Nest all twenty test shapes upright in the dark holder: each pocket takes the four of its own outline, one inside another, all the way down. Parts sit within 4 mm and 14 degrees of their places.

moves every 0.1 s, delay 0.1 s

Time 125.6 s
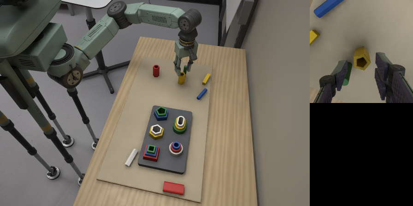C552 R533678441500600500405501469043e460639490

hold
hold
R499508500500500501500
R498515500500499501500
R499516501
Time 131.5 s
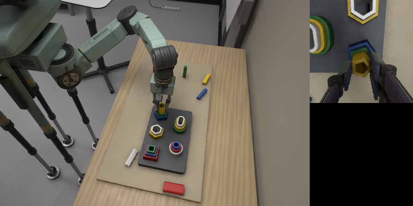C552 R507678389500600500402500522027e474634471

R500506500
R500505500
R500505500
R500506500
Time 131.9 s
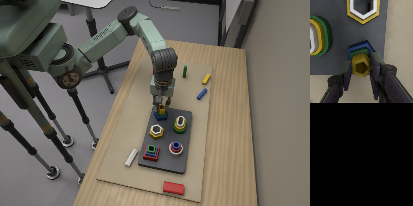C552 R507680389500600500402500521027e474635471

R500506500
R500505500
R500505500
hold
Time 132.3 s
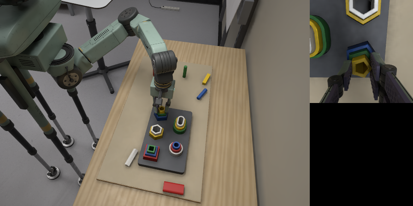C552 R507683389500600500402500522027e474637472

hold
R500500500500500500513
hold
hold
